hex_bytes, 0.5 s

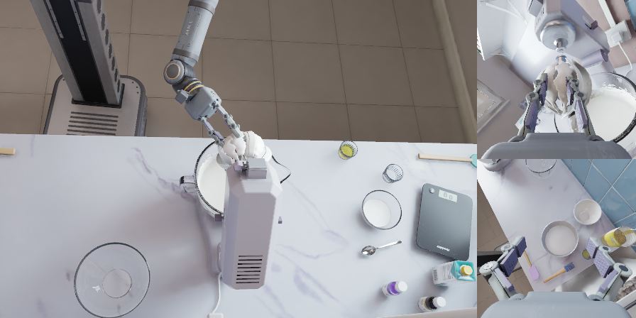R -690 939 306, 57 77 -26, -51 9 -85, 106. L 101 972 451, 58 -10 -81, -60 62 -50, 31. Camera 2082, 11 92 38, 99 -12 0

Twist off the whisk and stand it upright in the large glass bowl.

8017FF8018008008000017FF7FE800800800800FFF
